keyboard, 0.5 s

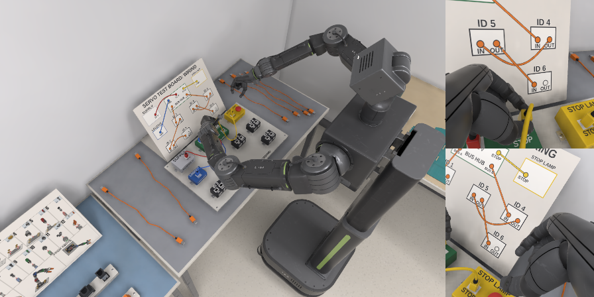R 49 1123 1049, -24 93 -27, -85 -7 52, 18, tips 13 18 105, 13 61 105, 5 36 63, -8 34 56, -18 33 50. L -52 1204 950, 53 68 51, 74 -8 -66, 2, tips 11 -28 104, 16 -47 105, 6 -38 53, -8 -36 47, -18 -35 43. Base. Camera 2067, -1 84 55, 100 2 0

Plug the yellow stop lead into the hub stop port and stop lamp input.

R> x1 L> d1 f11 k1 l2 x2
